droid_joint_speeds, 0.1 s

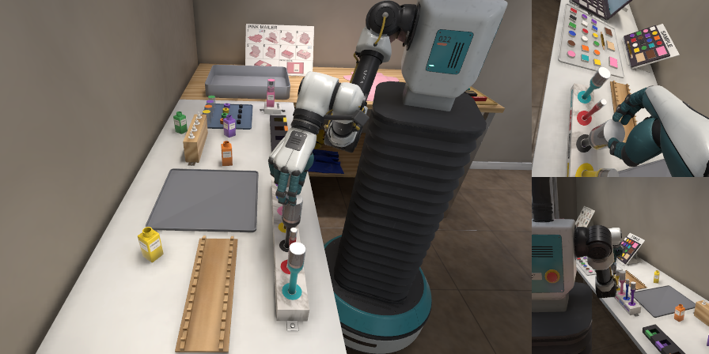R joints 30 7 105 1 -96 10, 542 -284 197, 2 0 -100, 98 -19 2, 26, tips 14 27 123, 24 66 124, 6 69 125, -10 42 57, -22 42 51. Torso joints 375. Base. Camera 1081 -175 620, -78 -25 -57, -33 94 3

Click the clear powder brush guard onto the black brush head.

[0.09, 0.01, 0.07, 0.01, -0.15, -0.01, 0.88, 0.000, 0.000, 0.000, 0.000, 0.000, 0.000, 0.000, 0.000, 0.000, 0.000, 0.000, 0.000, 0.000, 0.000, 0.000, 0.001, 0.000, 0.000, 0.00]
